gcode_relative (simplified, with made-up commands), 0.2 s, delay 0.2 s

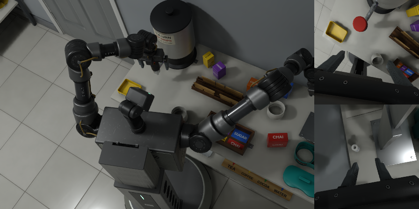R 400 -774 859, -15 -40 -90, -94 35 1, 44. L 387 5 1037, 0 0 -100, 0 -100 0, 110. Base. Camera -524 -459 2540, 42 24 -88, 20 -97 -17

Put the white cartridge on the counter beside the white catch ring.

T1 G91 G1 X4.0 Y-25.7 Z-15.3 A-2.3 B0.7 C6.7 S44.2
